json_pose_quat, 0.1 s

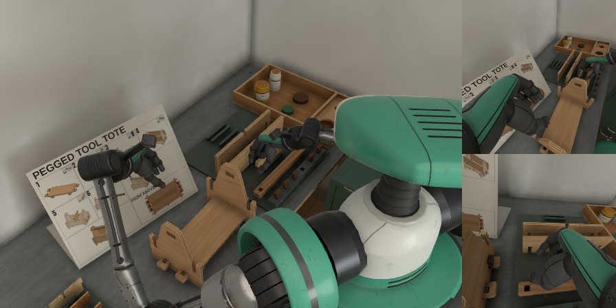R 541 -57 108, -1 45 -89, 100 2 -1, 21, tips 16 22 124, 15 72 126, 6 43 74, -10 40 66, -21 39 59. L 438 270 317, -14 -48 -87, -97 26 1, 34, tips 15 -23 124, 21 -71 125, 4 -71 125, -12 -72 122, -27 -74 109. Base. Camera -311 471 1131, 63 -33 -70, -46 -89 0
{"right": {"position": [0.541, -0.057, 0.108], "rotation": [0.167, -0.681, -0.694, -0.160], "gripper": 0.021, "thumb": [0.016, 0.022, 0.124], "index": [0.015, 0.072, 0.126], "middle": [0.006, 0.043, 0.074], "ring": [-0.010, 0.040, 0.066], "little": [-0.021, 0.039, 0.059]}, "left": {"position": [0.438, 0.270, 0.317], "rotation": [0.207, 0.590, -0.765, 0.153], "gripper": 0.034, "thumb": [0.015, -0.023, 0.124], "index": [0.021, -0.071, 0.125], "middle": [0.004, -0.071, 0.125], "ring": [-0.012, -0.072, 0.122], "little": [-0.027, -0.074, 0.109]}, "base": [0.000, 0.000, 0.000]}

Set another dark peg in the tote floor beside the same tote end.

{"right": {"position": [0.541, -0.086, 0.109], "rotation": [0.154, -0.734, -0.639, -0.173], "gripper": 0.020, "thumb": [0.015, 0.022, 0.124], "ring": [-0.010, 0.040, 0.065]}, "left": {"position": [0.438, 0.269, 0.317], "gripper": 0.033, "thumb": [0.015, -0.022, 0.125], "little": [-0.027, -0.073, 0.109]}}
